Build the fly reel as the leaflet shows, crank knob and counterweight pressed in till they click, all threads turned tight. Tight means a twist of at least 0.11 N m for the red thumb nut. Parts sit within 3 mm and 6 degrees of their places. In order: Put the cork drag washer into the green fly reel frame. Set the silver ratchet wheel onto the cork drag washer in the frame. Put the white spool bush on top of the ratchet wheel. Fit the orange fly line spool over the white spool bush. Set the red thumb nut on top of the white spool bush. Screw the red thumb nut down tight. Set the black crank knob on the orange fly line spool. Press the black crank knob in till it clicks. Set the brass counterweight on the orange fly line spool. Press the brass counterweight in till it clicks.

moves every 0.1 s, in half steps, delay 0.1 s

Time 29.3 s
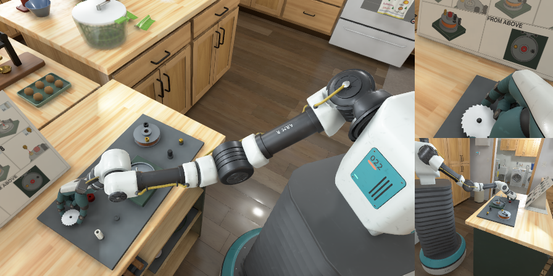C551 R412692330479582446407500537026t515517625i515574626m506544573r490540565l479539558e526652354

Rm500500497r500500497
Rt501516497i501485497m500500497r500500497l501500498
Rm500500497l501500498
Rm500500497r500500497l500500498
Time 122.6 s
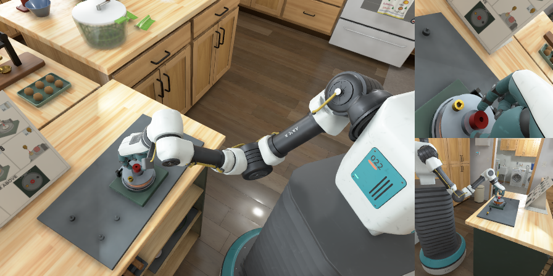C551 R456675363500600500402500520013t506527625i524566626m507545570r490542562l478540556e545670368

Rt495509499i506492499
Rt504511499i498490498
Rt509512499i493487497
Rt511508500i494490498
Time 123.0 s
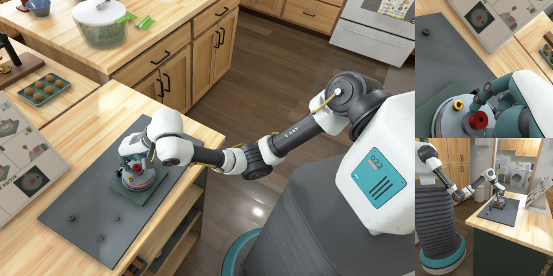C551 R456674363500600500402500520000t502536624i529558625m507545570r490542562l478540556e545670368

Ri495491497
Rt511507499i495492497
Rt511507498i494492496
Rt511508497i493491496
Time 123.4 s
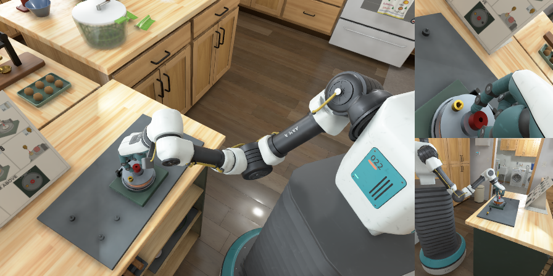C551 R456674363500600500402500520003t505534625i526560626m507545570r490542562l478540556e545670368

Rt512509496
Rt511511496i494490496
Rt511512496
Ri497488496
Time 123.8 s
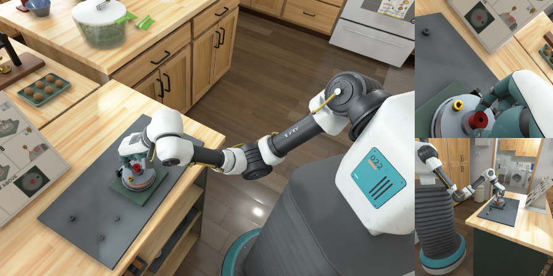C551 R456675363500600500402500520009t512530624i518563626m507545570r490542562l478540556e545670368

Rt504500500i497501500
Rt503497500i498503500
Rt502496500i499505500
Rt499497499i502504499
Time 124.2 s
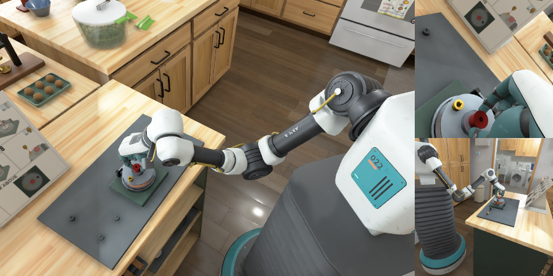C551 R456675363500600500402500520013t517528625i515566626m507545570r490542562l478540556e545670368

Rt491499500i507501500
Rt486503500i513497500
Rt485507500i514493500
Rt491508499i509492499
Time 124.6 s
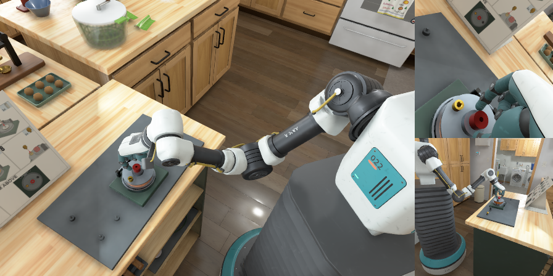C551 R456675363500600500402500520011t504528625i528565626m507545570r490542562l478540556e545670368

Rt500510499i501491499
Rt507512499i494488498
Rt510512499i493487497
Rt510507499i494491497
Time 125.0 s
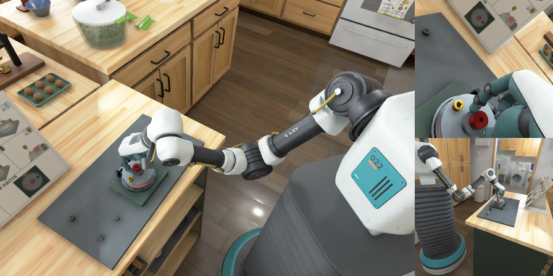C551 R456674363500600500402500520000t502537624i528557626m507545570r490542562l478540556e545670368

Rt511506499
Ri494492496
Rt511508498i494492496
R503498497t511509497i493491496
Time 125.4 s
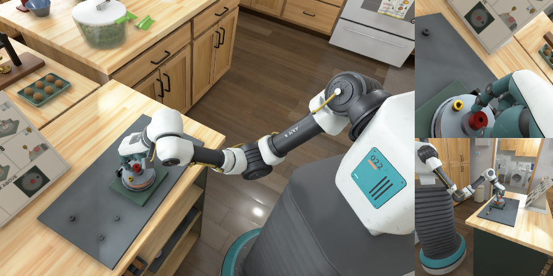C551 R456674363500600500402500520004t506533625i525560626m507545570r490542562l478540556e545670368

Rt512510496i494490496
Ri495489496
Rt510512496i496488496
Rt509513496
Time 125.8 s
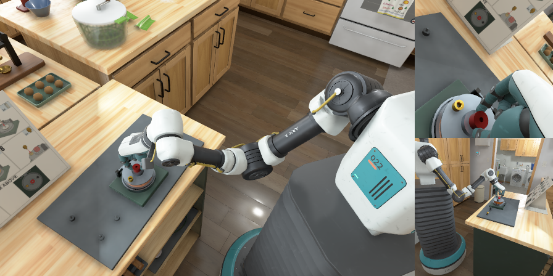C551 R456675363500600500402500520009t513530624i517563626m507545570r490542562l478540556e545670368

Rt504499500i498502500
Rt502496500i499505500
Rt500495500i500505500
Rt495497500i505503500
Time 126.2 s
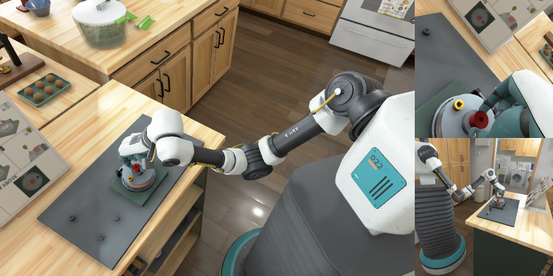C551 R456675362500600500402500520014t517527624i515567626m507545570r490542562l478540556e545671368

Rt488501500i511499500
Rt484506500i514494500
Rt487508499i511492499
Rt496509499i504491499
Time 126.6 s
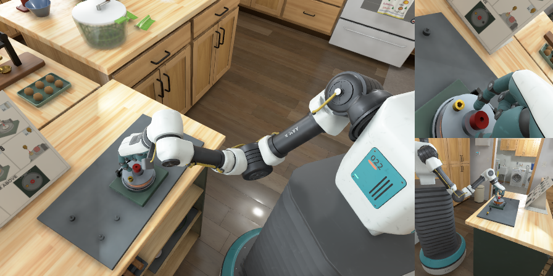C551 R456675363500600500402500520009t501530625i529563626m507545570r490542562l478540556e545671368

Rt505511499i497489498
Rt510513499i493488497
Rt511508500
Ri495492497
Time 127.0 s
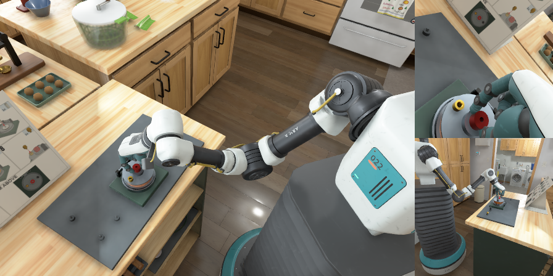C551 R456675362500600500402500520000t503536624i527558626m507545570r490542562l478540556e545670368

Rt511507499i495492497
Rt511508497i495492496
Rt512508497i494491496
Rt512510496i494490496
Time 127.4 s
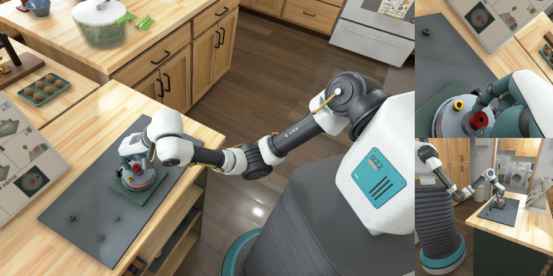C551 R456675363500600500402500520005t507533624i524561626m507545570r490542562l478540556e545670368

Rt511511496i494490496
Rt510512496i495489496
Rt509513496
Rt504500500i498501500
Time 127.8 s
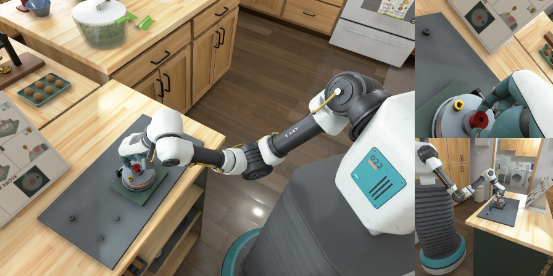C551 R456675363500600500402500520009t515530624i516563625m507545570r490542562l478540556e545671368

Rt502497499i499504500
Rt501495499i499505500
Rt497497500i502503500
Rt491499500i509500500
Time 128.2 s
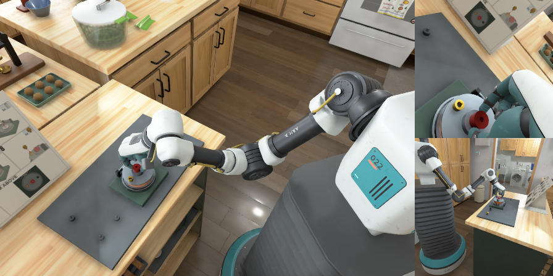C551 R456675362500600500402500520015t516526624i515568626m507545570r490542562l478540556e545671368

Rt485504500i514496500
Rt485508500i514493500
Rt492509500i507492499
Rt502511499i499490498
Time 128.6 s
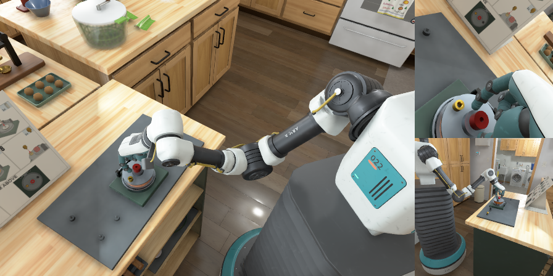C551 R456675363500600500402500520006t500532624i531561626m507545570r490542562l478540556e545671368

Rt509512499i494488497
Rt510511498i493488497
Rt511507500i495492498
Rt511506499i495492497
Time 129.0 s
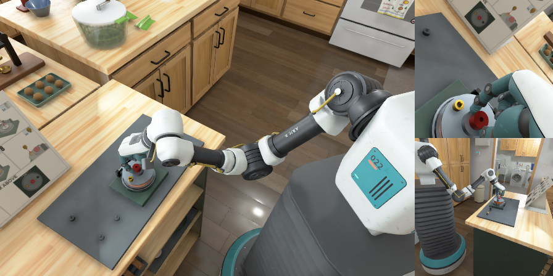C551 R456675363500600500402500520000t503536624i528558626m507545570r490542562l478540556e545671368

Rt511507498i494492496
Rt512508497i494492496
Rt512509497i494491496
Rt512510496i494490496
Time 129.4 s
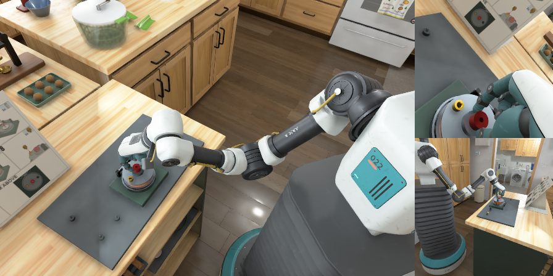C551 R456675363500600500402500520006t508532624i523561626m507545570r490542562l478540556e545671368

Rt511512496i494489496
Rt510513496
hold
Rt503498500i499503500
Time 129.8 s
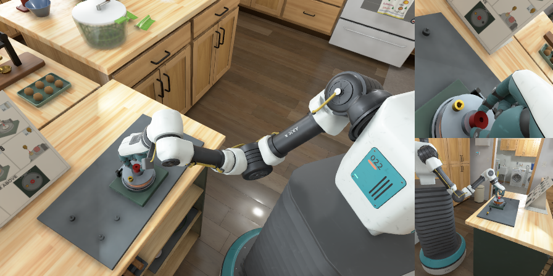C551 R456675363500600500402500520009t515530625i515563626m507545570r490542562l478540556e545671368

Rt501495499i499505500
Rt499496500i500505500
Rt493498500i506502500
Rt487502500i512498500
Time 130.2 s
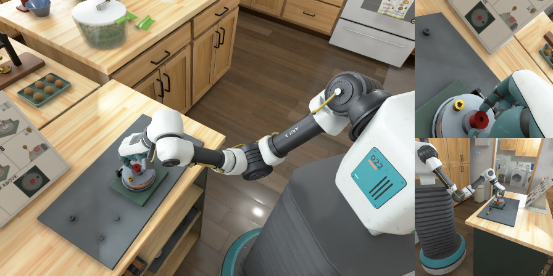C551 R456675362500600500402500520016t515526624i516568626m507545570r490542562l478540556e545671368

Rt485507500i515494500
Rt489508500i510492500
Rt498510500i503491499
Rt506512499i495488498
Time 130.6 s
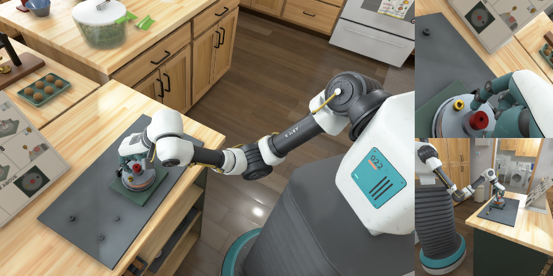C551 R456675363500600500402500520004t500533624i531560626m507545570r490542562l478540556e545671368

Rt510513498i493487496
Rt511507499i495491497
Ri495492497
Rt511506498i494492496
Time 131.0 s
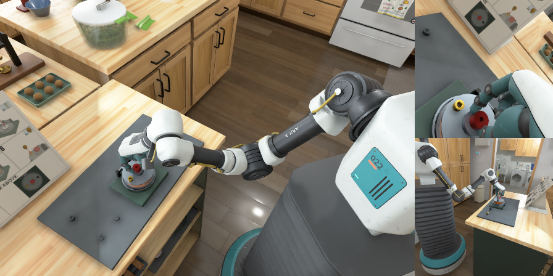C551 R456675363500600500402500520001t504535624i528558626m507545570r490542562l478540556e545671368

Rt511507498i493492496
Rt512509497i494491496
Rt512510496i494490496
Rt511511496i495489496
